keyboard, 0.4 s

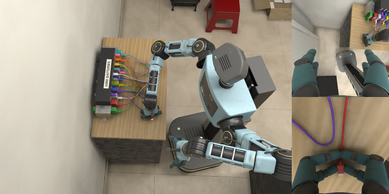R 10 1645 594, 0 100 0, 96 0 27, 0, tips 19 -5 107, 19 7 107, -19 14 107, -19 -13 107. L 118 1282 282, -33 93 14, -1 -15 99, 112, tips 19 66 131, 19 -66 131, -19 -66 131, -19 66 131. Base. Camera 2435, -1 92 40, 100 1 0

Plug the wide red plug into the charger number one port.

R> a1 r20 s1 thumb 0 2 -2 index 0 -3 -1 middle 0 -3 -2 ring 0 2 -2
